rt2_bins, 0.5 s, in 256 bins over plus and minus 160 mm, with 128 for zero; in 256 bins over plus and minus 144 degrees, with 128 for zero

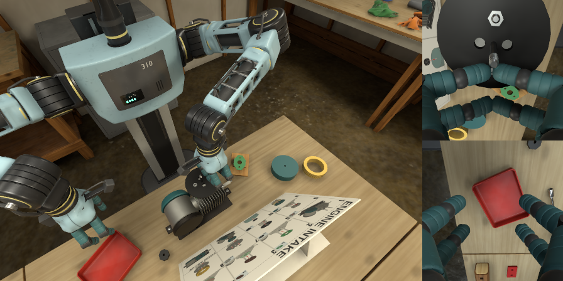R 411 -264 216, 0 0 -100, 100 0 0, 54, tips 18 -35 131, 19 35 131, -19 34 131, -19 -35 131. L 444 44 180, 0 0 -100, -100 -6 0, 0, tips 19 7 109, 19 -9 109, -19 -6 108, -19 6 108. Base. Camera 706 -87 723, -54 28 -79, 54 84 -7

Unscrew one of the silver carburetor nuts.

0 128 128 128 128 128 128 132 128 128 128 128 128 128 128 128 128 128 128 128 120 121 128 128 128 167 255 128 126 127 128 131 126 128 131 126 128 125 126 128 128 128
